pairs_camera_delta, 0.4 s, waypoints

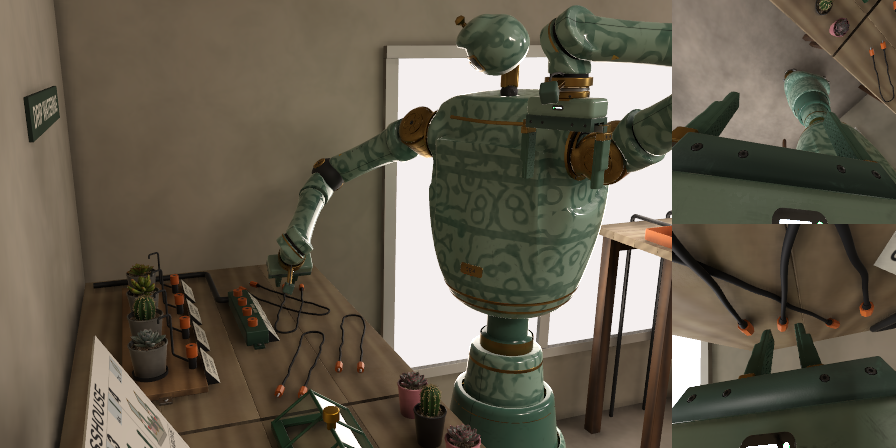R -137 155 1742, -18 51 84, -97 7 -25, 29. L 355 -77 1014, 1 97 25, -64 -19 74, 110. Base. Camera 613, -1 -97 -25

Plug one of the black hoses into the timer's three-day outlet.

R: position x=-1 y=+10 z=+7 rotation rx=-0.1 ry=-0.1 rz=+0.1 | L: position x=+0 y=+0 z=+0 | base forward=+0 left=+0 turn_left=+0.0
